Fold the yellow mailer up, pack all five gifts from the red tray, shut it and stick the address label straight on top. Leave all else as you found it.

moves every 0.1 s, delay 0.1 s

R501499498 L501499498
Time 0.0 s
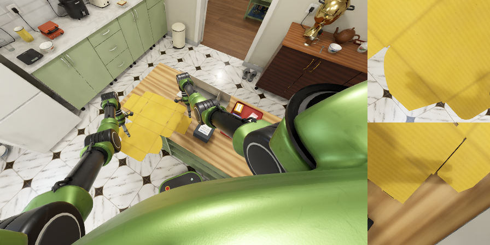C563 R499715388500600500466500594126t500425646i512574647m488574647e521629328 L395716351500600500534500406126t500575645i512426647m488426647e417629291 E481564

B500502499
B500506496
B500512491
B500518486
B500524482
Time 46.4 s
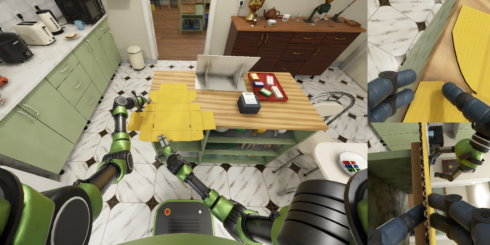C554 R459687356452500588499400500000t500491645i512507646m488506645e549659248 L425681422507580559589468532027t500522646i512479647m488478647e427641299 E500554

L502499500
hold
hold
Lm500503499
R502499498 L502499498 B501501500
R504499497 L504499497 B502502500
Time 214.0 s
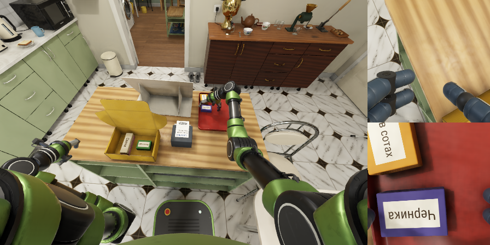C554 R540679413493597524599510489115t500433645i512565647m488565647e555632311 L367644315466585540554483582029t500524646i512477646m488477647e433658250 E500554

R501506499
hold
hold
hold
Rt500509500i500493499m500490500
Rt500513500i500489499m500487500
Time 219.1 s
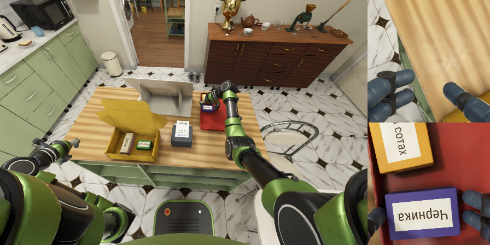C554 R539679414500597524599503489080t500446645i512543647m488543646e553632313 L367644315466585540554483582029t500524646i512477646m488477647e433658250 E500554

Rt500502501i500495500m500495500
Ri500495500m500495500
Ri500495500m500495500
Ri500495500m500495500
Ri500495500m500499500
Rt500505501i500498500m500498500
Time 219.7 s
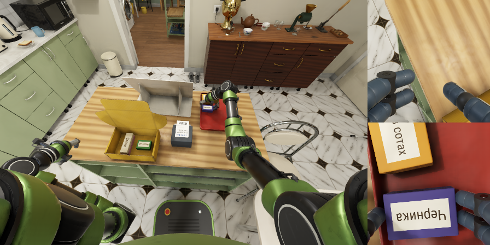C554 R539679414500597524599503489073t500445645i512535647m488535647e553632313 L367644315466585540554483582029t500524646i512477646m488477647e433658250 E500554

Rt500511501i500495499m500495499
Rt500516500i500491498m500491498
Rt500517500i500490498m500490498
hold
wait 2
R502488498
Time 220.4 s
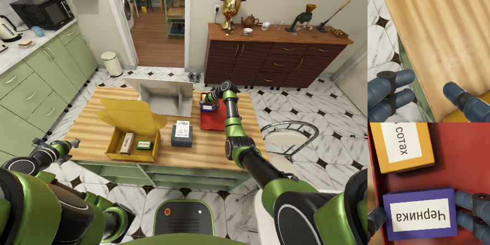C554 R539679414500597524599503489070t500447645i512534647m488534646e553632313 L367644315466585540554483582029t500524646i512477646m488477647e433658250 E500554

R501470496
R495454489
R487448480
R479457468
R474468460t500515500i500492499m500484498
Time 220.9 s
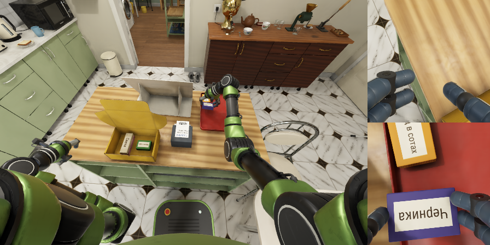C554 R537668410502597523599501489067t500450645i512531646m488536646e552633311 L367644315466585540554483582029t500524646i512477646m488477647e432658249 E500554

R470478453
R466484448
R463488443499499500500
R460490439
R457491435
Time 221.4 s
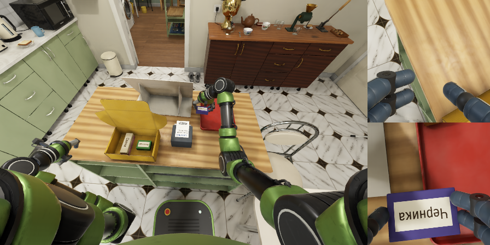C554 R524658390502597523599500490066t500450645i512531646m488536647e547642300 L367644315466585540554483582029t500524646i512477646m488477647e433658250 E500554

R455493433500499500500
R454494432
R454496432499498500500
R454497434
R454498435
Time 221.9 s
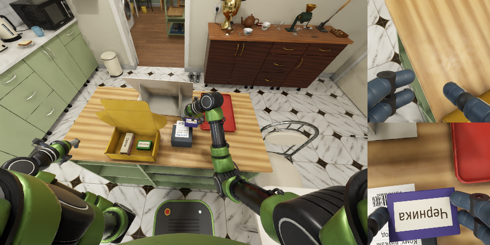C554 R505656364502597523600500491066t500450645i512531646m488536647e541651283 L367644315466585540554483582029t500524646i512477646m488477647e433658250 E500554

R453499435500499501500
R452499435500499501500
R453500438
R455500443
R459500455499499500500
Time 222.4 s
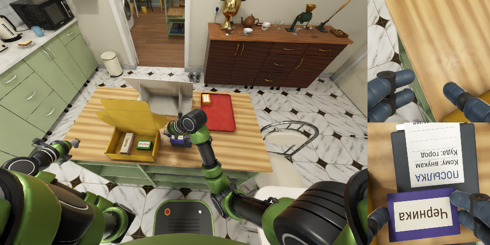C554 R486656339502597523600500492066t500450645i512531646m488536647e538655268 L367644315466585540554483582029t500524646i512477646m488477647e433658250 E500554

R460499469
R456499486
R449499501500499501500
R442499514
R437499521
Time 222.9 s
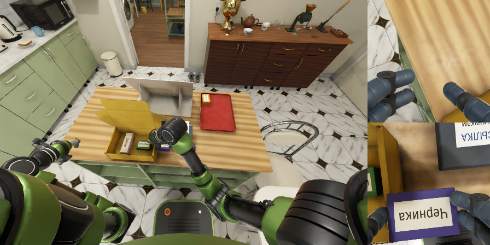C554 R467656331502597523600500493066t500450645i512531646m488536647e532655266 L367644315466585540554483582029t500524646i512477646m488477647e433658250 E500554

R437499524
R440501523
R449511519
R459524515
R474540508
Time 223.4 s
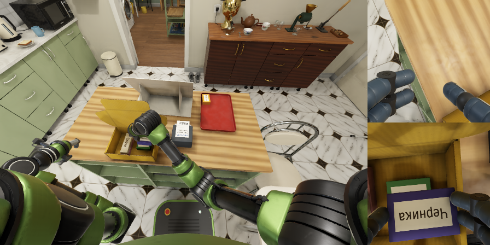C554 R445657339502597523600500493066t500450645i512531646m488536647e517647276 L368644315466586540554483582029t500524646i512477646m488477647e433658250 E500554

R487549504
R497545501
R501534500
R502520499
R502515499
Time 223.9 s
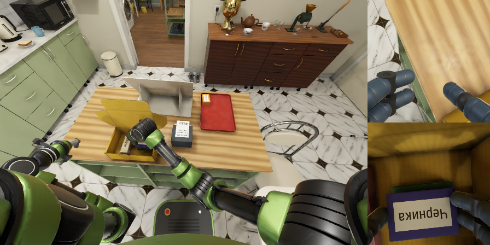C554 R438672341501597524600500493067t500450645i512531645m488536647e517648275 L367644315466585540554483582029t500524646i512477646m488477647e433658250 E500554

R502513500i500491500m500487497
hold
hold
hold
hold
hold
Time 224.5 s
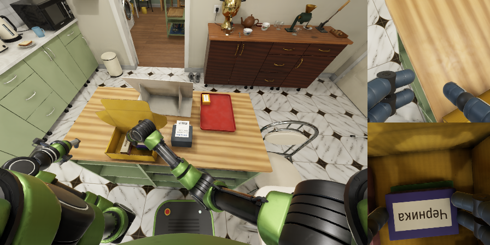C554 R438673342502597525600499493067t500450645i512531644m488536647e517648275 L367644315466585540554483582029t500524646i512477646m488477647e433658251 E500554

hold
hold
hold
hold
hold
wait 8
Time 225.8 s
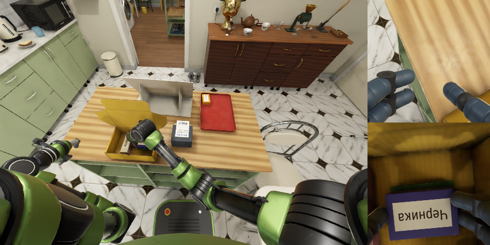C554 R438673342502597524600499494067t500450645i512531644m488536646e517648275 L367644315466585540554483582029t500524646i512477646m488477647e433658251 E500554

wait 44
R501500500500500500500
hold
hold
hold
hold
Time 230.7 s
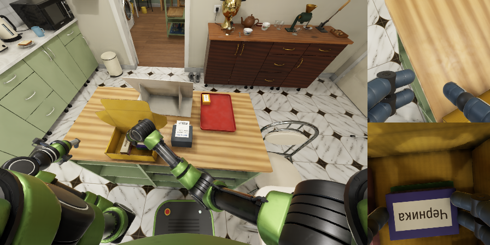C554 R438672342503597524600498494067t500450645i512531645m488536646e516648275 L367644315466585540554483582029t500524646i512477646m488477647e433658250 E500554

R501499499500500500500
hold
hold
hold
R501499499500500500500
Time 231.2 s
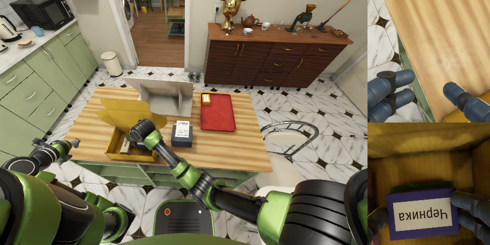C554 R438672341504597525600498493067t500450645i512531646m488536646e516647275 L368644315466585540554483582029t500524646i512477646m488477647e433658250 E500554

hold
hold
hold
Rt500514500m500487499
Rt500506500i500496499m500494499
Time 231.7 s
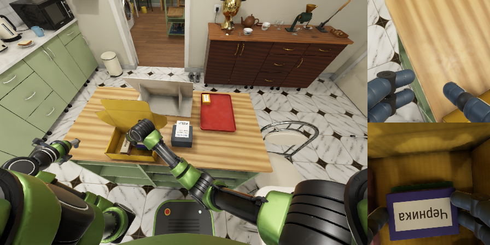C554 R438672341504597525600498493067t500450645i512531646m488536646e516647275 L368644315466585540554483582029t500524646i512477646m488477647e433658250 E500554

Rt500499500i500501500m500501500
Rt500498500i500502500m500502500
Rt500497500i500503500m500503500
Rt500496500i500505500m500503500
Rt500491500i500518500m500514499
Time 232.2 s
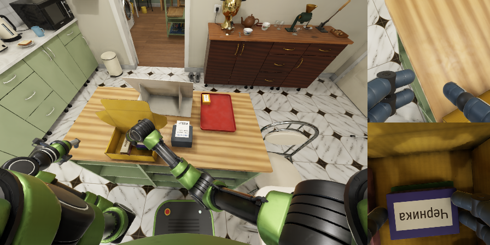C554 R438672341504597525600498493071t500447645i512532646m488539647e516647275 L368644315466585540554483582029t500524646i512477646m488477647e433658250 E500554

Rt500493500i500524500m500512500
Rt500498500i500520500m500510500
Rt500503500i500508500
Rt500506500i500501500
Ri500499500
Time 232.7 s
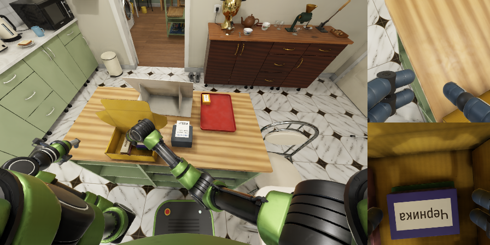C554 R438672341504597524600498493093t500443645i512553646m488551647e516647275 L368644315466585540554483582029t500524646i512477646m488477647e433658250 E500554

hold
R502491499499500502500
R504480499498499503500
R513466497
R526456495
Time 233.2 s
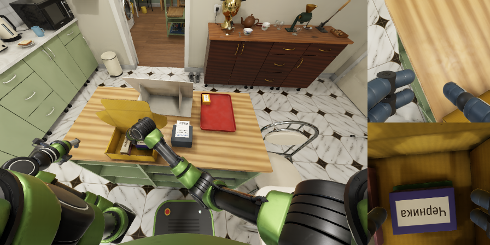C554 R438670341502597524600499494088t500446645i512552646m488552647e516647275 L368644315466585540554483582029t500524646i512477646m488477647e433658250 E500554

R543461489501500500500
R559474483
R572488477502500499500
R581495475502499499500
R580498478502499499500
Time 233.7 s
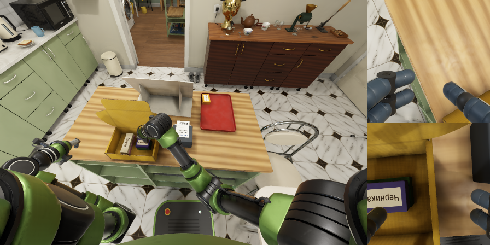C554 R455657337501597525600501494088t500446645i512552646m488552647e524651272 L368644315467586540554483582029t500524646i512477646m488477647e433658250 E500554

R575499486502499499500
R563500501502499499500
R551501515502499499500
R542501528503500499500
R538501535503500500500
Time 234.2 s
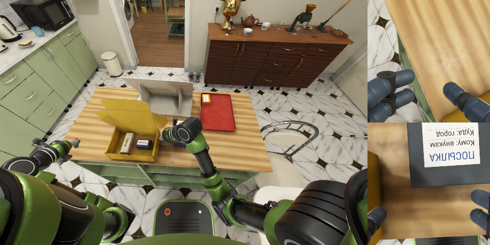C554 R484657336500596528600501496088t500447645i512552646m488552647e539657263 L367644315466585540554483582029t500524646i512477646m488477647e433658250 E500554

R537501539503499500500
R537501541503499500500
R538501544503499500500
R539501547504499500500
R539500550504499500500
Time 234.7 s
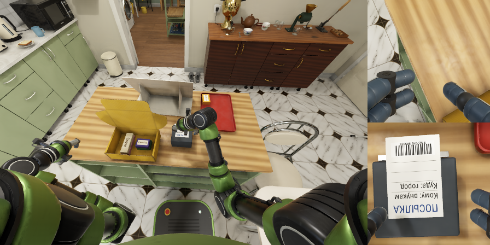C554 R499658352500595532600501497088t500447645i512552646m488552647e542656268 L367644315466585540554483582029t500524646i512477646m488477647e433658250 E500554

R539501553504499499500
R539500557504499499500
R539500560504499500500
R538500564504499500500
R538501568504499500500
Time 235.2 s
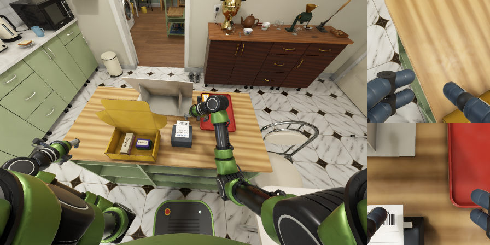C554 R514658375499593536600501499088t500447645i512552646m488552647e544652281 L367644315466585540554483582029t500524646i512477646m488477647e433658250 E500554

R537501572505499500500
R536501576505499500500
R534500581505499500500
R533500586505499500500
R529500584
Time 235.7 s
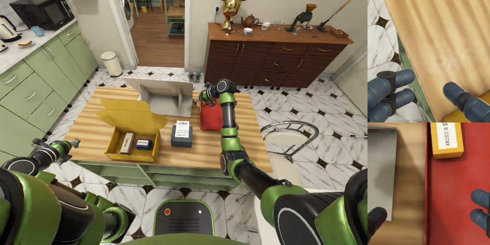C554 R526659402499591540600501501088t500447645i512552646m488552647e548642300 L367644315466585540554483582029t500524646i512477646m488477647e433658250 E500554

R525500579504499500500
R521500572504499500500
R515499552
R509498529
hold
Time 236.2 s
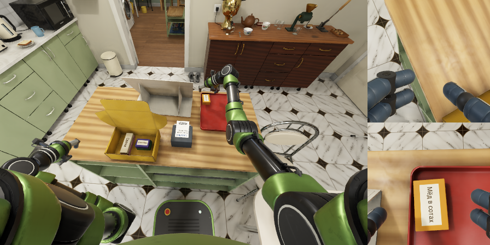C554 R537659435498590544600501502088t500447645i512552646m488552647e553619323 L367644315466585540554483582029t500524646i512477646m488477647e433658249 E500554

hold
hold
hold
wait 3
R499499498
hold
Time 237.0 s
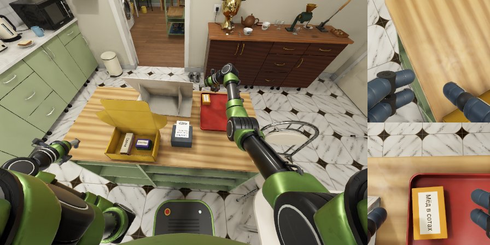C554 R537659437498589545600501502088t500447645i512552646m488552647e553615325 L367644315466585540554483582029t500524646i512477646m488477647e433658249 E500554

hold
hold
R506522497501501507500t500502500i500498500m500499500
R512543495502502514500t500505500i500497500m500497500
R513552494502502514500t500501500i500499500m500500499
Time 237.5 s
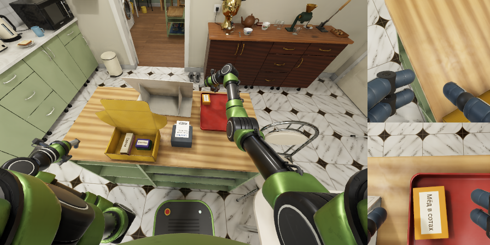C554 R537660437497589545600503502088t500447645i512552646m488552647e553616325 L367644315466585540554483582029t500524646i512477646m488477647e433658249 E500554

R510544495m500499500
R504532497t500499500
R501522498
R500514498
R500510498
